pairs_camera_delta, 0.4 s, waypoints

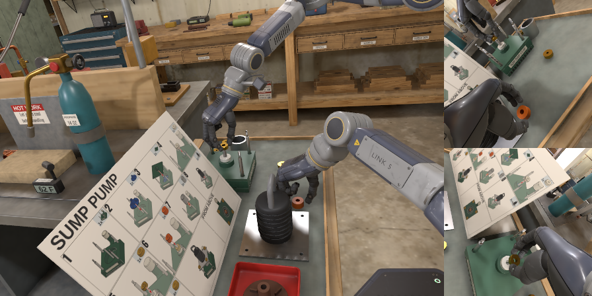R 3 -12 883, 16 86 49, -89 34 -31, 16, tips 14 30 124, 24 61 126, 5 61 125, -10 42 56, -22 42 51. L 186 117 777, 15 86 49, 82 16 -55, 34, tips 15 -22 124, 23 -71 125, 6 -72 125, -10 -40 66, -21 -39 60. Base. Camera 546, -15 -86 -49

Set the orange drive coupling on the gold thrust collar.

R: position x=+3 y=+16 z=+9 rotation rx=+0.1 ry=+0.6 rz=+0.3 grip=-15 thumb thumb_x=+2 thumb_y=+16 thumb_z=-4 index index_x=-1 index_y=-8 index_z=-3 middle middle_x=+1 middle_y=-7 middle_z=-3 ring ring_x=+0 ring_y=+0 ring_z=+0 little little_x=+0 little_y=+0 little_z=+0 | L: position x=+2 y=+13 z=+6 rotation rx=+0.0 ry=-0.1 rz=+0.0 grip=-9 thumb thumb_x=+0 thumb_y=-6 thumb_z=+0 index index_x=+0 index_y=+4 index_z=+0 middle middle_x=+0 middle_y=+4 middle_z=+0 ring ring_x=+0 ring_y=+1 ring_z=+0 little little_x=+0 little_y=+0 little_z=+0 | base forward=+0 left=+0 turn_left=+0.0
